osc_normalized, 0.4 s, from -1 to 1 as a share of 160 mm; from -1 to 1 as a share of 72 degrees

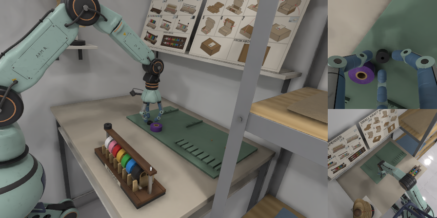R 506 -15 43, 1 0 -100, 97 22 1, 40, tips 0 -28 146, 24 14 146, -24 14 147. Base. Camera -11 -727 450, 60 71 -37, 78 -62 8

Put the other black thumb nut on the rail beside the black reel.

[0.006, -0.003, -0.099, 0.000, 0.000, 0.000, 0.64, 0.000, 0.033, 0.000, -0.030, -0.016, 0.000, 0.023, -0.009, 0.001, 0.000, 0.000, 0.000]
